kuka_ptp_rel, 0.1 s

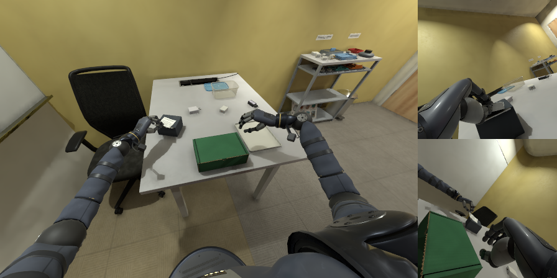R joints 12 46 9 94 105 -64 -57, 546 -331 883, 39 48 -79, 50 61 62, 16, tips 15 31 124, 21 62 126, 4 63 125, -12 63 122, -28 65 109. L joints 44 17 -37 61 -61 22 109, 742 42 840, 49 -64 -59, -55 29 -78, 0, tips 14 -44 122, 20 -52 125, 4 -57 124, -12 -56 120, -28 -53 109. Torso joints 590. Camera 127 -25 1304, 67 -22 -71, -31 -95 0

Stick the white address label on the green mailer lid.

R: PTP_REL {A1 -0.09, A2 0.03, A3 0.06, A4 0.19, A5 -0.03, A6 0.05, A7 0.09}
R: GRIP(16.2)
L: PTP_REL {A1 -0.83, A2 1.34, A3 0.67, A4 3.32, A5 0.58, A6 -0.30, A7 0.12}
L: SET_thumb({thumb_x -0.1, thumb_y 0.8, thumb_z 0.9})
